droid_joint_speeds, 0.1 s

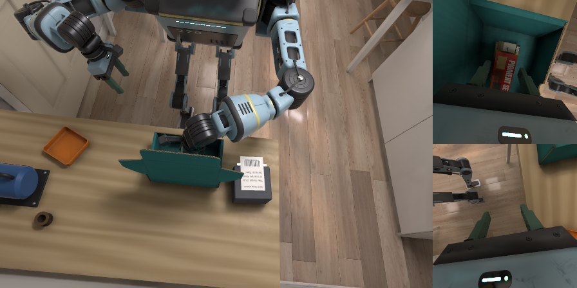R joints 89 67 -32 136 -76 95 -26, 375 -245 139, 7 37 -93, 100 1 8, 65. L joints 123 13 -88 74 -85 75 -31, 597 -19 66, 5 -30 -95, -100 1 -6, 59. Torso joints 300. Base. Camera 894 60 888, -40 4 -92, -8 99 8

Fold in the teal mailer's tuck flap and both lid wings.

[0.33, -0.43, -0.04, -0.59, -0.05, 0.22, -0.14, 0.50, 0.26, 0.07, 0.16, 0.16, 0.16, 0.26, 0.13, 0.46, 0.002, 0.000, 0.000, 0.00]
